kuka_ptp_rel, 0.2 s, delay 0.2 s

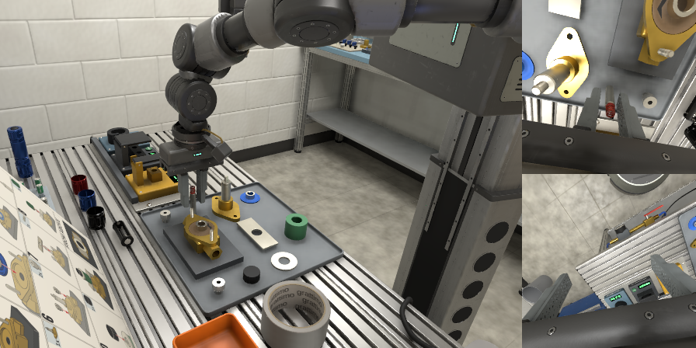R joints -38 139 36 130 -56 20 167, 412 -330 1129, 0 0 -100, 0 100 0, 110. L joints 90 -13 -126 58 -59 18 93, 570 -19 899, 0 0 -100, 96 29 0, 24. Torso joints 817. Base. Camera 656 652 1325, -28 -83 -48, -96 29 6

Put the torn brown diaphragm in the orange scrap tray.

L: PTP_REL {A1 3.25, A2 1.13, A3 2.36, A4 3.03, A5 -2.20, A6 0.67, A7 0.80}
